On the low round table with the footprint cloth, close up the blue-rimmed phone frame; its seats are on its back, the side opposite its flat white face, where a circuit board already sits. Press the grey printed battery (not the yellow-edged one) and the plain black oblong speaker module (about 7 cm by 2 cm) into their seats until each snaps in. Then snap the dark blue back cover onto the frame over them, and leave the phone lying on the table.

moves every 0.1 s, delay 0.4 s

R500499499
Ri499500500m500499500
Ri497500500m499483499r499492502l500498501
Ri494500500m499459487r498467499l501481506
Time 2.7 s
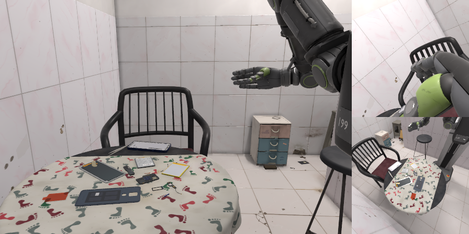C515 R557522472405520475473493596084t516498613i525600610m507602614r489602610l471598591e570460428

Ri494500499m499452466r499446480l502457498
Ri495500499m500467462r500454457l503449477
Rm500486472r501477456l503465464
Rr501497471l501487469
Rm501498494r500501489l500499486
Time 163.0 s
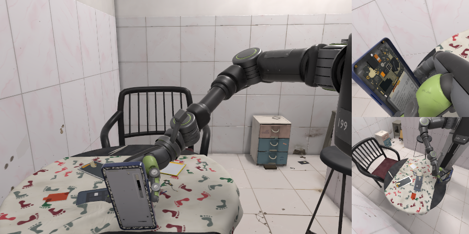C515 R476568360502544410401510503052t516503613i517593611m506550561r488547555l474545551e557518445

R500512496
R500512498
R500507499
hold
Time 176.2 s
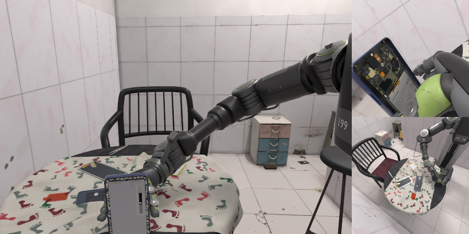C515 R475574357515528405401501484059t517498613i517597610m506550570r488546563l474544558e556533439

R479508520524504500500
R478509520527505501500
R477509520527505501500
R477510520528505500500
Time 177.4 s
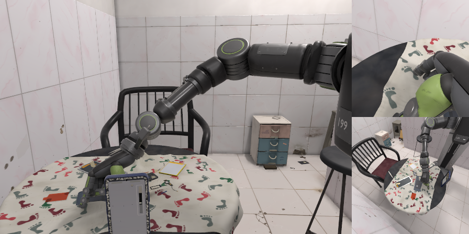C515 R455585381504587450400505502059t517498613i517597610m506550570r488546563l474544558e538501426

R501504499
hold
hold
hold
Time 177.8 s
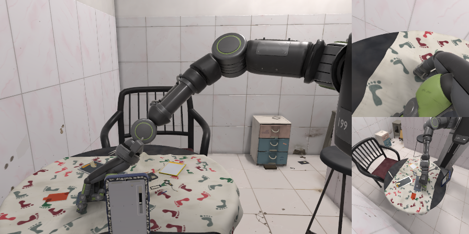C515 R453591383503590457400505504059t517498613i517597610m506550570r488546563l474544558e536503423

Rt499499500i499504498
hold
Ri499505498
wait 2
R501501498
R501501497500501501500i500503499
R502501495
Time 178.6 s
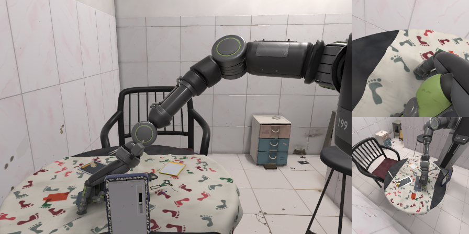C515 R453591383503590457400505504061t516498613i517599609m506550570r488546563l474544558e536503423

R502501494i500501500
R502501493t499501501i500498501
R502501493t500502501
R502500493500501503500
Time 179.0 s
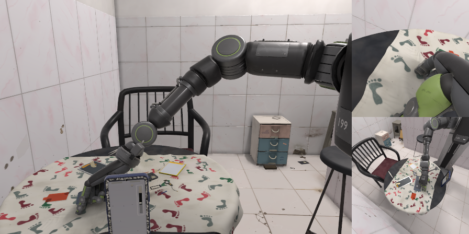C515 R453591383502590457400504504063t516497613i517602608m506550570r488546563l474544558e536503422

R504499494501502505500
R505498495501503506500
R506498495501502505500t500503500
R506499495500502504500
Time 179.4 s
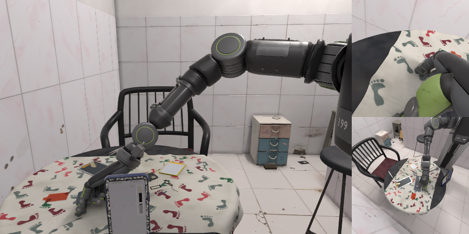C515 R453591381502590457400504504063t515497613i517601609m506550570r488546563l474544558e535502421

R506500495500501503500t500502500
R506501494500501502500t501501500
R506501493500501502500
R505496495t501499500
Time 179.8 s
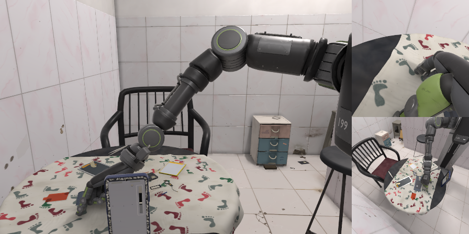C515 R455590379495591458400498507061t515498614i517600609m506550570r488546563l474544558e534497418

R503489498500500500500t501499500
R500481501500499498500
R499478503t500499500
R499482502500499498500
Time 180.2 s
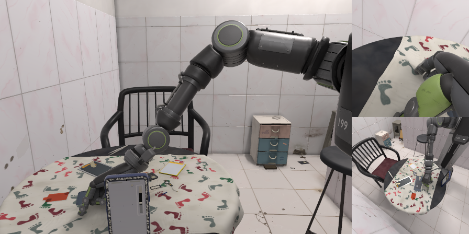C515 R457590378493591458400496508059t516500614i517600609m506550570r488546563l474544558e534494416

hold
hold
hold
hold
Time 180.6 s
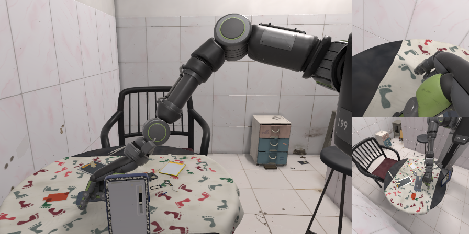C515 R457584378495591458400498507061t516498613i517600609m506550570r488546563l474544558e536490418

hold
hold
hold
Re501504505
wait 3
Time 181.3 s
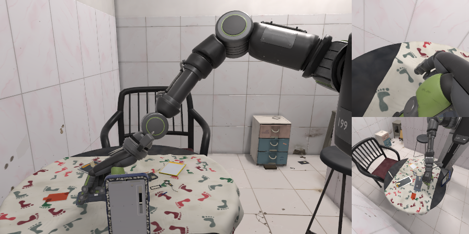C515 R457583379496591458400499507061t516498613i517600609m506550570r488546563l474544558e536489418

hold
Re501504505
hold
R497499503501505500500
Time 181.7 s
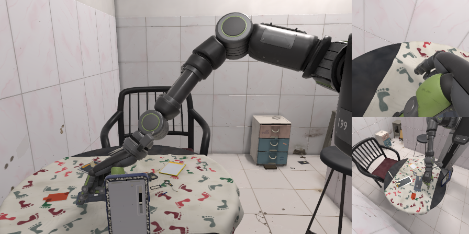C515 R457583379496591458400499507061t516498613i517600609m506550570r488546563l474544558e537490419

R491500509504514501500e497496491
R484500515506522501500e493494481
R482501517507526501500e490494471
R480500518507528501500e488495462
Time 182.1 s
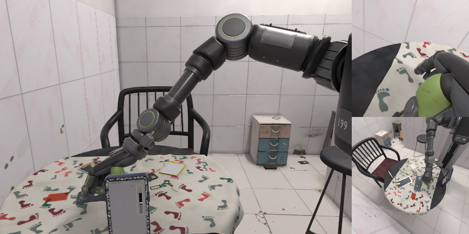C515 R456583379495591458400499509061t516498613i517600609m506550570r488546563l474544558e537491420

R480500517508528502500e489499460
R479499517508527502500
R479500517508527502500
R480501516507527501500
